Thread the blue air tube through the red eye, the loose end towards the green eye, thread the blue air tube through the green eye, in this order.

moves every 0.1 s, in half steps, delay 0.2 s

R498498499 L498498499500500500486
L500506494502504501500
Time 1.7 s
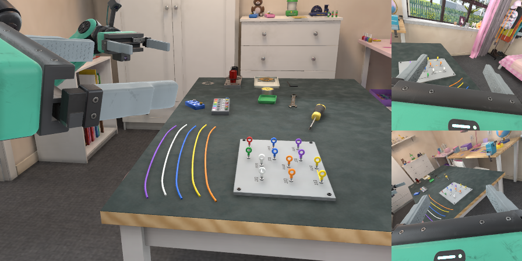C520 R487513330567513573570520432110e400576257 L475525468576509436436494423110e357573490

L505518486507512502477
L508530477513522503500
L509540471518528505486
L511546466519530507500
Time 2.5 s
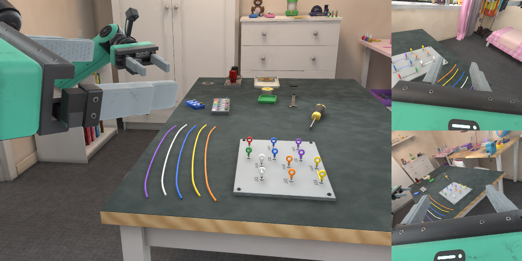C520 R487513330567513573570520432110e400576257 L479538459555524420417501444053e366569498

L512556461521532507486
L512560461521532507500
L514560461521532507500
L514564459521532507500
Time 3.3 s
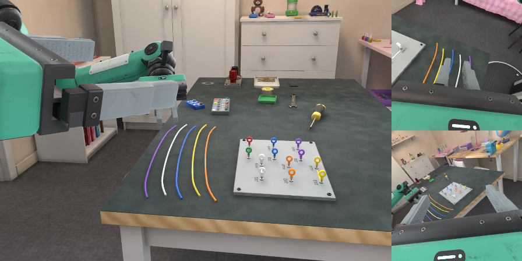C520 R487513330567513573570520432110e400576257 L486564443511551415401501488024e390558514

L508550477507510502500
L505534486
L500514494
hold
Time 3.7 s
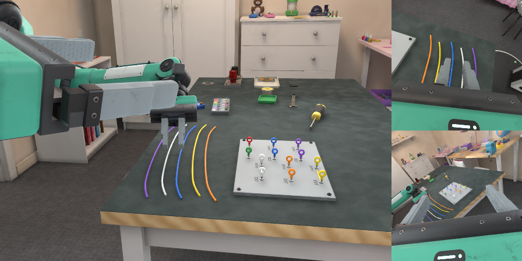C520 R487513330567513573570520432110e400576257 L488577437501557418400499498024e401555517

hold
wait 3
L498496499
hold
L498496499
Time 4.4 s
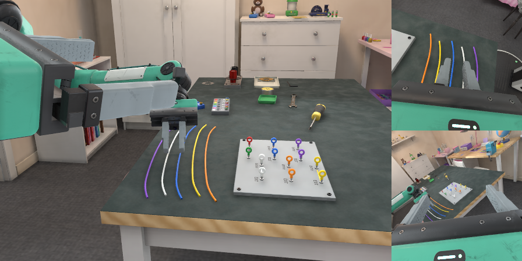C520 R487513330567513573570520432110e400576257 L488578437501557418400500498024e402556516

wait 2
L499520496
L500544494
L500552494500502500500
L498546494
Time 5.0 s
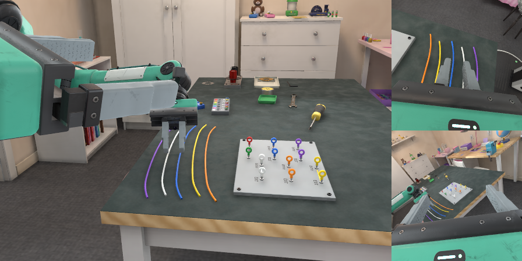C520 R487513330567513573570520432110e400576257 L488579437501557418400500498024e402556516

L499536496
L497528497
L498520499
L498514501
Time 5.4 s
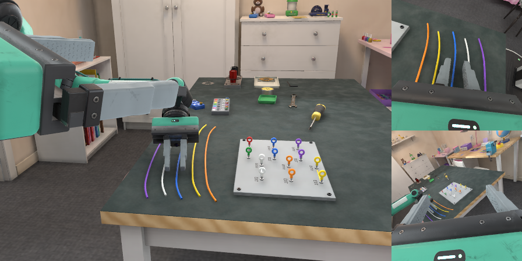C520 R487513330567513573570520432110e400576257 L489589436500557418400499499024e401559514

L500510500
L500510500502500499495
hold
L502510499501498498495
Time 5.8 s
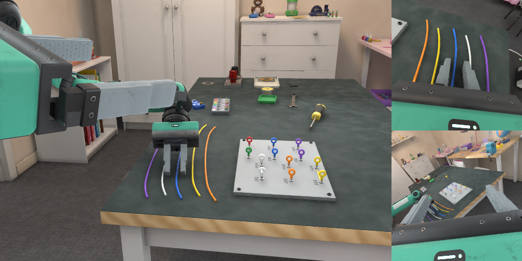C520 R487513330567513573570520432110e400576257 L489591436501556417400500499024e401560513

hold
L504510501504498499495
hold
L504510501503498497496
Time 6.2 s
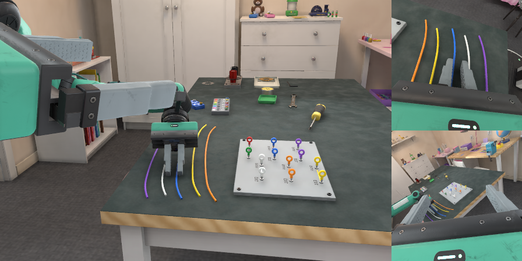C520 R487513330567513573570520432110e400576257 L488591436500556417400499499017e401560513

hold
L502510499503498497497
hold
L504510499502500499497
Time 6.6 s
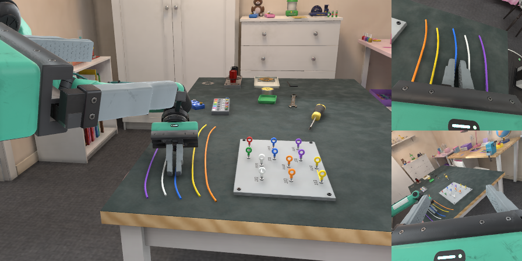C520 R487513330567513573570520432110e400576257 L488591436500556417400499499009e401560513

hold
hold
hold
L505488503
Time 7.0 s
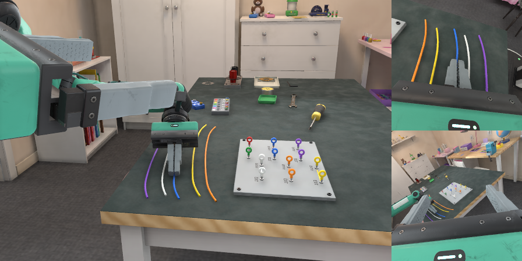C520 R487513330567513573570520432110e400576257 L488591436500556417400499500002e401560513

L504464507504498499507
L500432515
L494412522
L494400531
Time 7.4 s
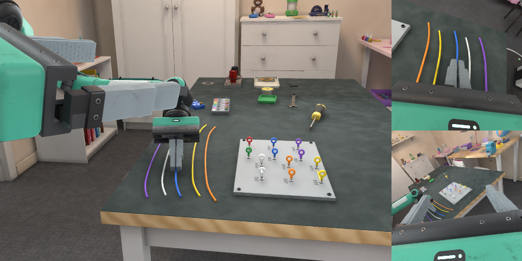C520 R488513330567513573570520432110e400576257 L489587437500558418400499499002e402559515

L496398538
L498400544
L498406544
L497414542
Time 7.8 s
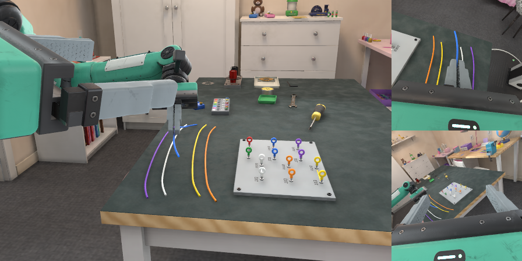C520 R487513330567513573570520432110e400576257 L488569443501558418400500499003e401552518

L497428536
L498454521
L498482507
hold
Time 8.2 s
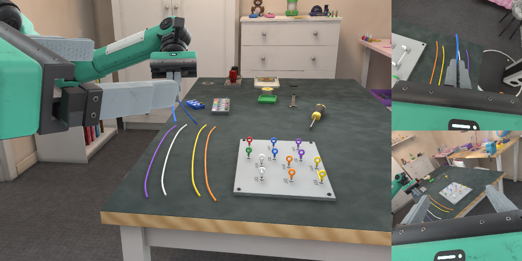C520 R487513330567513573570520432110e400576257 L488551452501558418400500499003e402548520

hold
hold
hold
L498470517
L500442539500498500500
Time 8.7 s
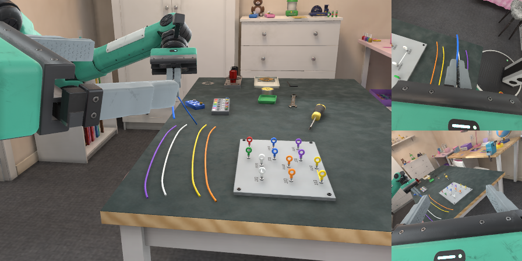C520 R487513330567513573570520432110e400576257 L488549453500557418400500499003e403548521

L504426559501496498500
L507426571501494498500
L513428579501492498500
L520436588504488499500
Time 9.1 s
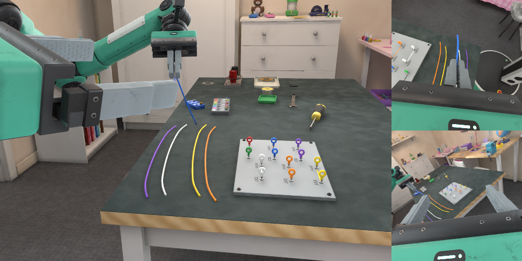C520 R487513330567513573570520432110e400576257 L489540460502558418400500497003e404546522

L524448595503486497500
L527458600505484496500
L532470603505480496500
L537478604507478496500e513474509
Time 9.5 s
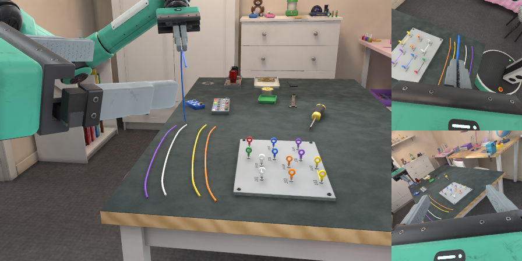C520 R487513330567513573570520432110e400576257 L494526481511559420401503488003e407542523

L540486607507478494500e511472509
L540494607507476494500
L543504606507474494500
L549514605507474494500
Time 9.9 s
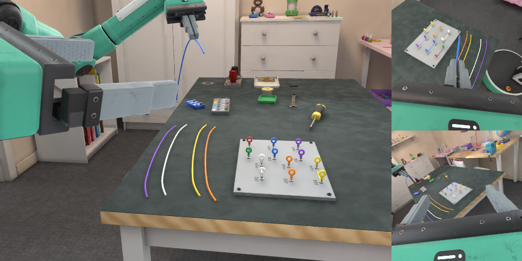C520 R487513330567513573570520432110e400576257 L501522500523561424403506476003e410537525

L554530593509476495500
L558550577509476495500e511482503
L556570539507480496500e504496501
L549588503503486497500e497512497
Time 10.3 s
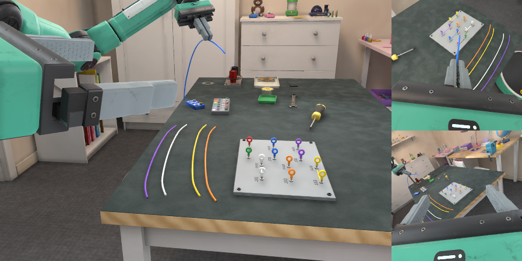C520 R487513330567513573570520432110e400576257 L511525521537563431409510460003e414533526

L540596471501494498500e494522493
L533596454499500498500
L531594446499506498500
L529596447498512499500
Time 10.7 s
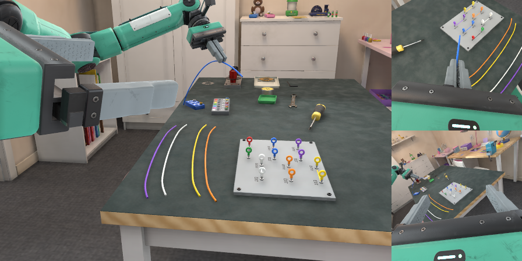C520 R487513330567513573570520432110e399576257 L522544523545564437413513452003e414534525

L528598449495520497500
L527596453495526497500
L522584461493528496500e556500487
L518572466493528496500e561506481
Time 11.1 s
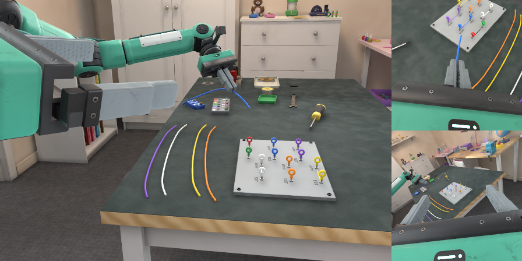C520 R487513330567513573570520432110e399576257 L528562514540562432410513459003e418538523

L514558467493524496500
L511548466491518496500
L509536466491512498500
L507524471493508498500
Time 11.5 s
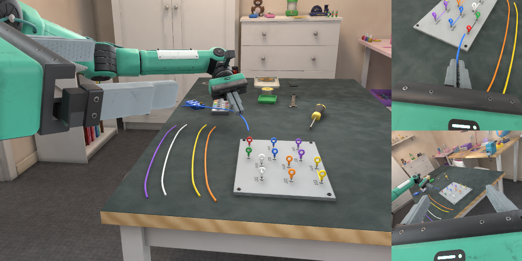C520 R487513330567513573570520432110e400576257 L532578507527557422404514476003e429540519

L502510483495504497500
L498502492
L498496499500500500500
hold
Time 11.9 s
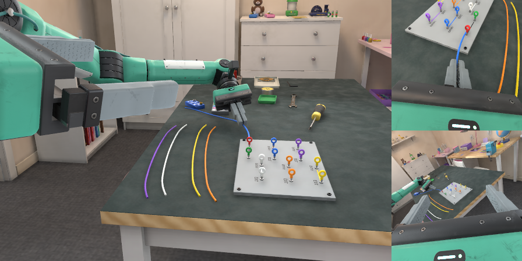C520 R487513330567513573570520432110e400576257 L534584502523551417403514482003e435545515

L497496497
L498498486
L499500475
L498500476
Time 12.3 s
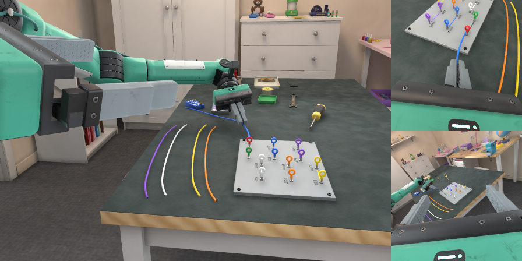C520 R487513330567513573570520432110e400576257 L534584501523552418403514482003e435545515

L497498480
L495496481
L498498476500504500500
L499498467498508499500
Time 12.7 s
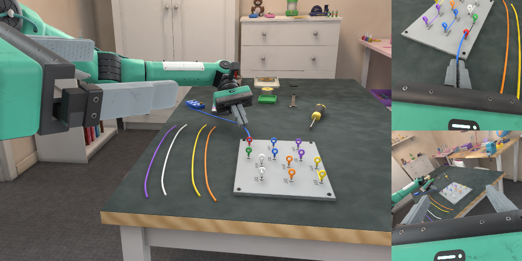C520 R487513330567513573570520432110e400576257 L534584497523552418403514482003e433546515

L503498458498512499500
L501498450500514500500
L499496452500514500500
L500496469
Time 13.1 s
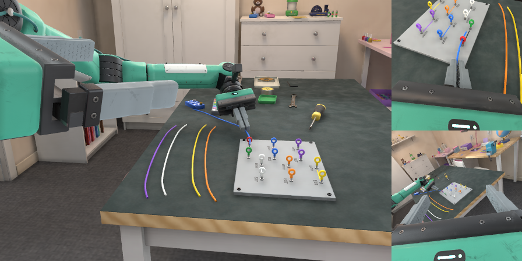C520 R487513330567513573570520432110e400576257 L535585490518551416402514488003e435548513

L498496486499504498500
hold
L498498499500500500500
L497498497
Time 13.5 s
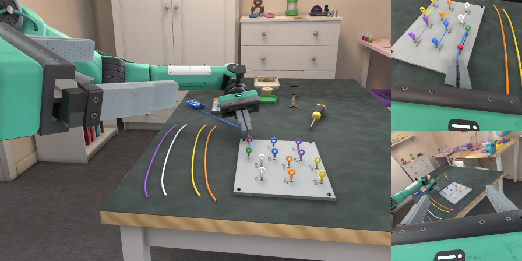C520 R487513330567513573570520432110e400576257 L535584484513551415401514493003e437549512

L496500486
L496500476
L495500474
L495496481500502500500
L497496482500504500500
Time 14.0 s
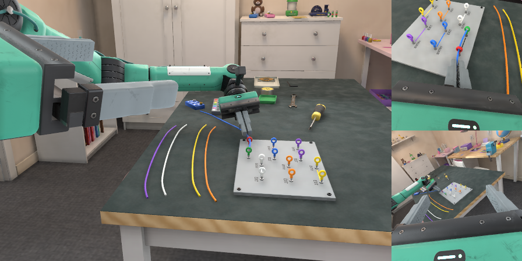C520 R487513330567513573570520432110e400576257 L535585482513551415401514493003e436550512

L499496480500506500500
L500496477500508500500
L498496478502508499500
L498498486502506499500
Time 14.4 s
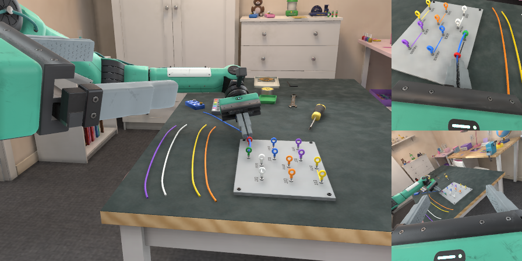C520 R487513330567513573570520432110e400576257 L535585478511551415401514496003e437551511

L496498495
hold
hold
L498498499500500500537
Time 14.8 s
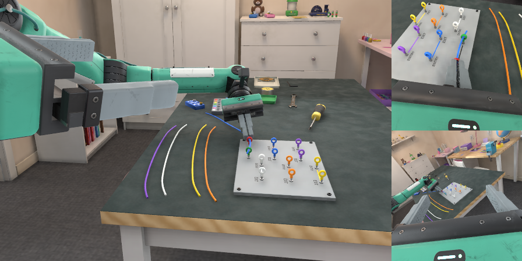C520 R487513330567513573570520432110e400576257 L535585475507551415401514500003e439551510

hold
hold
L498496499
L499496502
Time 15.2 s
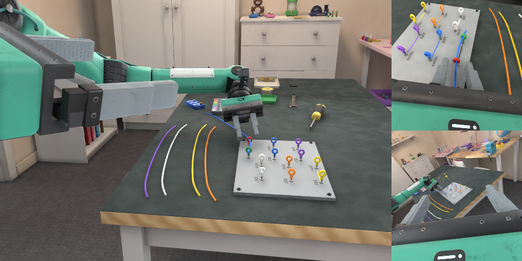C520 R487513330567513573570520432110e400576257 L535585475507551414401514500040e438551510

L498502517505498503500
L498506532512498505500
L497508542514498506500
L498510544514500506500
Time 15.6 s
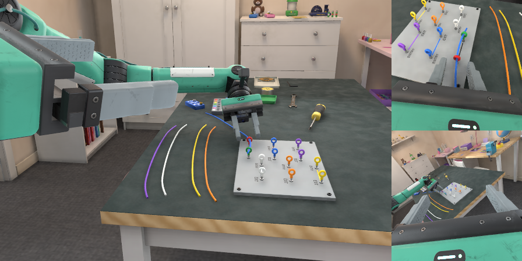C520 R487513330567513573570520432110e400576257 L535586477507553416401512499040e439551510

L498510538512500505500
L498508532512498505500
L499502519
hold
